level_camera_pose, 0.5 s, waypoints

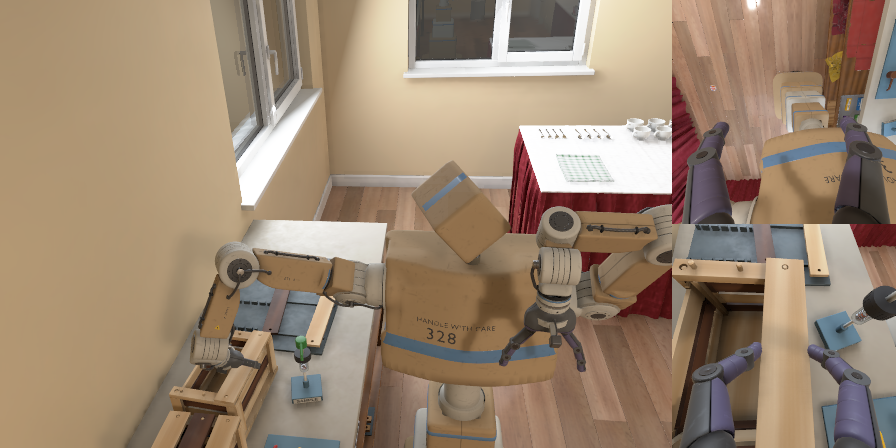R -328 1116 1163, 20 78 59, 96 -4 -28, 49, tips 0 -32 145, 0 34 146. L 364 832 833, 0 100 0, -99 0 17, 126, tips 0 75 146, 0 -74 147. Base. Camera 1271, -3 50 86, 100 6 0
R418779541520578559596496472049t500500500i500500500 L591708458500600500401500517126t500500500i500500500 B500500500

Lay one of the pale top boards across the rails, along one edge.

R418779541520578559596496472054t500496500i500503500 B501500500
